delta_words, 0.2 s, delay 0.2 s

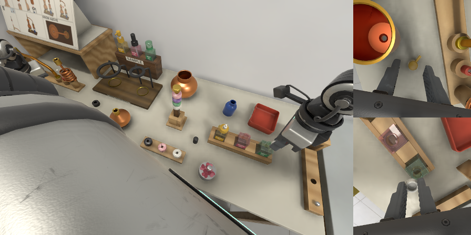R 285 383 161, 0 100 -1, 74 1 68, 19. L -572 455 441, -18 97 18, 73 1 68, 38. Base. Head 37 57. Camera 502, 0 84 54, 100 0 0

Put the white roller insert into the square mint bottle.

R right 4 down 5 away 12 tipaway 0 close 9 L right 0 B500500500
